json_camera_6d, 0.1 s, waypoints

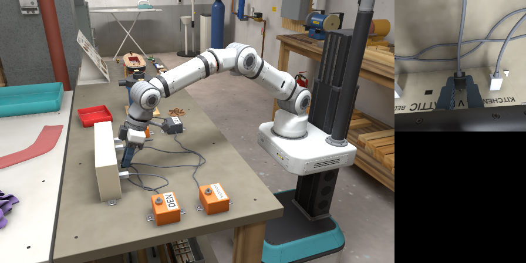R -223 94 981, -32 89 32, 30 42 -86, 17. Base. Camera 1414, 0 -89 -45
{"arm": {"position": [-0.223, 0.094, 0.981], "rotation": [0.897, 0.182, 0.403, 0.301, 0.417, -0.858], "gripper": 0.017}, "base": [0.000, 0.000, 0.000]}

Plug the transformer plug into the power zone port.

{"arm": {"position": [-0.232, 0.096, 0.978], "rotation": [0.897, 0.183, 0.403, 0.300, 0.417, -0.858], "gripper": 0.000}, "base": [-0.001, 0.000, 0.000]}
